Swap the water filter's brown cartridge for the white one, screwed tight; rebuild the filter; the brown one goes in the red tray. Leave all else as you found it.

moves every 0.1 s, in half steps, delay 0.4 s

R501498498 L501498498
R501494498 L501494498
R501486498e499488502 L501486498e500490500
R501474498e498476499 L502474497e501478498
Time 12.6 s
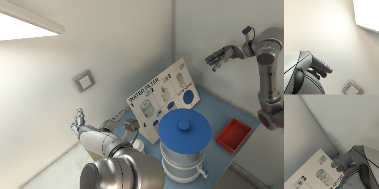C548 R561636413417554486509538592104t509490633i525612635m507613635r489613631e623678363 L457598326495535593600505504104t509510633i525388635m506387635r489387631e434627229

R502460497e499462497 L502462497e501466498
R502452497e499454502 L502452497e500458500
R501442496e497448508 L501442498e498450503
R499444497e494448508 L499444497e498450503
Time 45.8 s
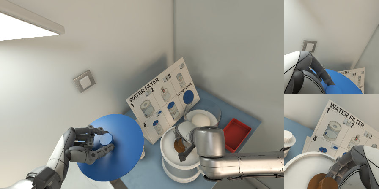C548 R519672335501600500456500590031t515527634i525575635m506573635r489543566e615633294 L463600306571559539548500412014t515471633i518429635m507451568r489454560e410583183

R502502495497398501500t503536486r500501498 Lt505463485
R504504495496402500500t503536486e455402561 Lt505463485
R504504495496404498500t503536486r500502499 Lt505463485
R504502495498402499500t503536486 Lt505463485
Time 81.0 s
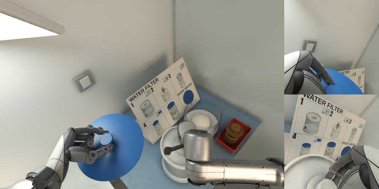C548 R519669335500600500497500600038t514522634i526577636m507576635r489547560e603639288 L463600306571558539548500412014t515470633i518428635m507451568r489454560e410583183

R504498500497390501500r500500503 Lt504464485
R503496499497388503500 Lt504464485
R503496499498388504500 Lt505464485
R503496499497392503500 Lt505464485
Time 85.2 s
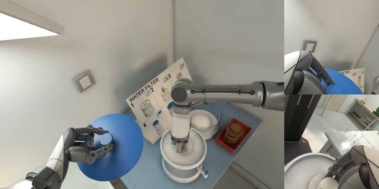C548 R518671335501600501464501407030t515527634i527573636m507574635r489543567e597597320 L463600306571558539548500412014t515470633i518428635m507451568r489454560e410582183

R501504498501608503500t504538485e559582443 Lt508463485i504533486
R501504498501610503500t504538485r500501498
R501506498502612501500t504538485
R501506498504612502500t504538485r500502499
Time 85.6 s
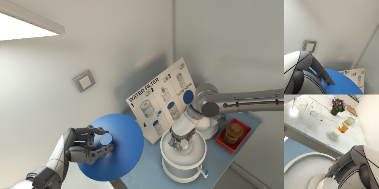C548 R518671335502600500408502461030t515527634i526573636m507574635r489544563e619599318 L463600306571558539548500412014t515470633i518428635m507451568r489454560e410583183

R501506498504612500500t504538485
R501506498503614499500t504539485
R501504498501614498500t504539485
R501504498501612498500t504539485
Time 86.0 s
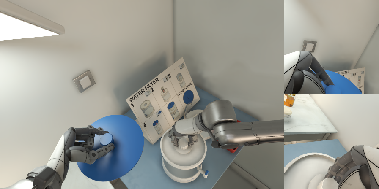C548 R518671335501600499407501535030t515527634i526573636m507573635r489545561e627616305 L463600306571559539548500412014t515470633i516428635m507451568r489454560e410583183

R501504498501608498500t504539484
R501504498502574496500t504539484
R501504498502532496500t504539484
Rt504539484
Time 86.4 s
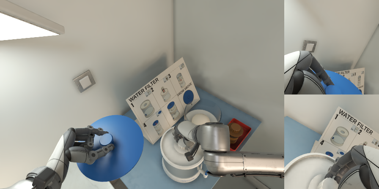C548 R518671335499600499459500591030t515526634i526573636m507573635r489547560e614636290 L463600306571559539548500412014t515470633i516428635m507451568r489454560e410583183

Rt504539484
Rt502532490i497483495m500486495
R503502499t501513497i499493498m500495498
R503500499500496500500t500499500i500501500m500500501
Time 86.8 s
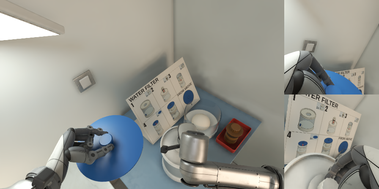C548 R518671335500600500511500599030t515526634i526572636m507573635r489547560e598643282 L463600306571558539548500412014t515470633i516428635m507451568r489454560e410583183

R503500499500494500500m500501500
R501496498500490500500i500501500
R501490498500486500500t500501500m500501500
R503482499500480500500t500499500i500502500m500502500e518486519
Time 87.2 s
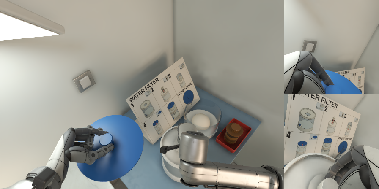C548 R518671335500600500510500599032t514525634i526573636m507574635r489547560e598643283 L463600306571559539548500412014t515470633i516428635m507451568r489454560e410583183

R503476499500472500500t499495499i499506499m500506499r500499503e528482526
R503474499500460500500t499493499i499509499m500510499r500499505
R503482499500434500500t499495500m500507500r500499506
R503492499500408500500t500499500i500503500m500502500r500499506
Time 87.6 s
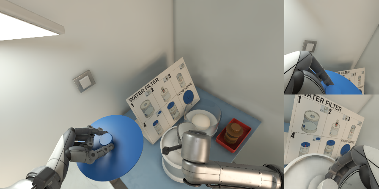C548 R518671335500600500502500600036t514523634i527575636m506576636r489547560e600642283 L463600306571558539548500412014t515470633i516428635m507451568r489454560e410583183

R505498498499394502500r500499505e595434557
R505498498497390501500t500502500r500498504
R504496500497388501500
R502496501497388503500
